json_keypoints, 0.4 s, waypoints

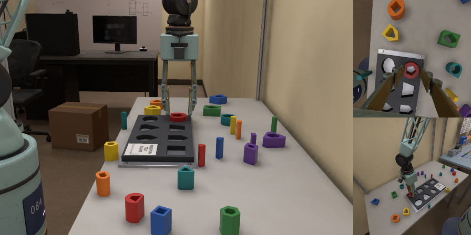R 523 299 66, 0 0 -100, 100 -1 0, 62. Base. Camera 520 -852 378, 0 96 -29, 100 1 1
{"arm": {"points": [522.8, 298.8, 185.8, 481.8, 299.5, 65.7, 564.2, 298.6, 65.9]}, "base": [0.0, 0.0, 0.000]}

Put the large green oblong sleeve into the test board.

{"arm": {"points": [571.4, 349.6, 224.7, 520.0, 354.1, 104.8, 622.2, 346.1, 104.5]}}
